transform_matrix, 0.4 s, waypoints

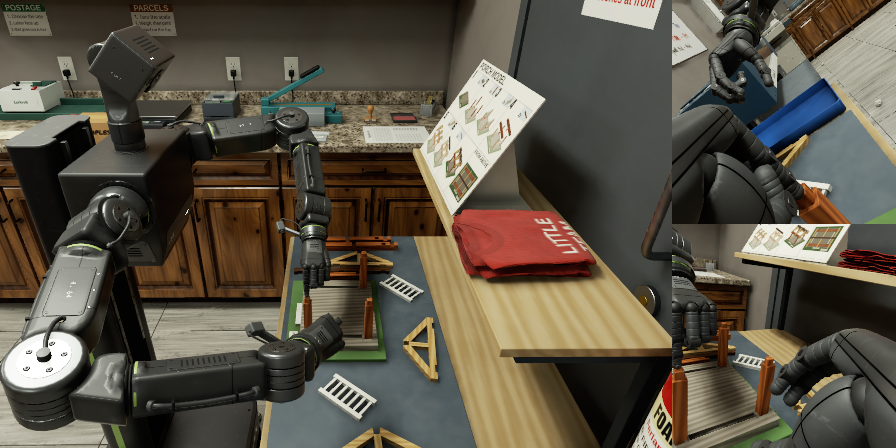R 446 -281 209, -15 63 -76, 76 56 32, 34, tips 13 16 105, 20 62 105, 5 63 105, -8 34 56, -18 33 50. L 421 -100 169, -5 -34 -94, -13 93 -33, 0, tips 17 -37 68, 15 -41 105, 5 -37 63, -8 -34 55, -19 -33 51. Base. Camera 481 -918 812, 0 87 -50, 100 0 0
right matrix: -0.628 0.764 -0.148 0.446 0.533 0.561 0.633 -0.281 0.566 0.319 -0.760 0.209; gripper: 0.034; thumb: 0.013 0.016 0.105; index: 0.020 0.062 0.105; middle: 0.005 0.063 0.105; ring: -0.008 0.034 0.056; little: -0.018 0.033 0.050
left matrix: -0.991 -0.127 -0.047 0.421 -0.103 0.934 -0.342 -0.100 0.087 -0.334 -0.939 0.169; gripper: 0.000; thumb: 0.017 -0.037 0.068; index: 0.015 -0.041 0.105; middle: 0.005 -0.037 0.063; ring: -0.008 -0.034 0.055; little: -0.019 -0.033 0.051
base: 0.000 0.000 0.000

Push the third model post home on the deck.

right matrix: -0.628 0.764 -0.148 0.446 0.533 0.561 0.633 -0.281 0.567 0.318 -0.760 0.209; index: 0.019 0.063 0.105; ring: -0.008 0.034 0.055
left matrix: -0.991 -0.126 -0.047 0.421 -0.103 0.935 -0.339 -0.101 0.087 -0.331 -0.940 0.161; index: 0.014 -0.041 0.105
